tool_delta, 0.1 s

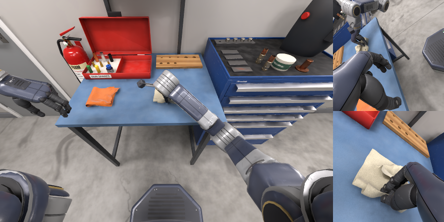R 4 469 448, 1 100 5, 14 -5 99, 0, tips 15 35 126, 23 48 125, 5 49 125, -10 43 56, -22 42 51. L -390 339 254, 0 100 0, -100 0 -8, 65, tips 15 -7 124, 24 -86 125, 7 -87 125, -10 -41 66, -21 -39 59. Base. Head 0 52. Camera 1340, 0 79 61, 100 0 0

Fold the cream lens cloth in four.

R500501494500500500500t504535484i495485493m500487492r500500500l501499501 L500500500500500500499t500499501i500500500m500501501r500500500l500500500
